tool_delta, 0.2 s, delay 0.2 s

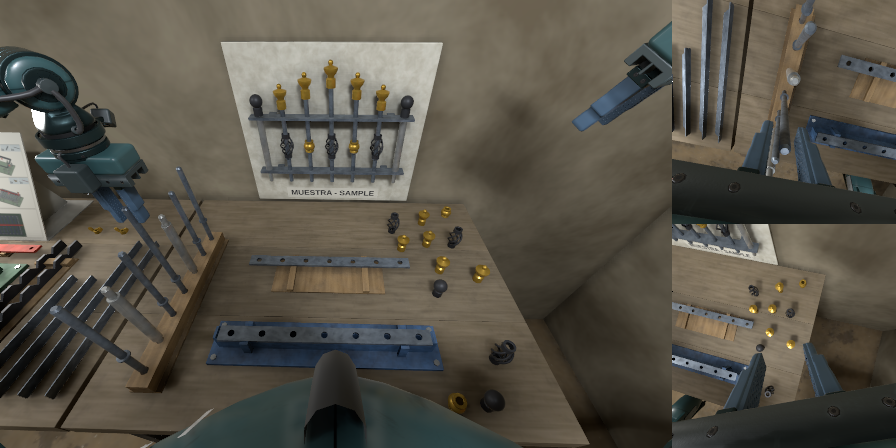R 376 146 379, -18 91 38, 91 0 42, 44. L -352 295 338, 0 100 1, 100 0 -2, 26. Base. Head 0 43. Camera 565, 0 69 73, 100 0 0

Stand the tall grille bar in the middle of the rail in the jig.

R500500500 L500500500500500500474 B500500500
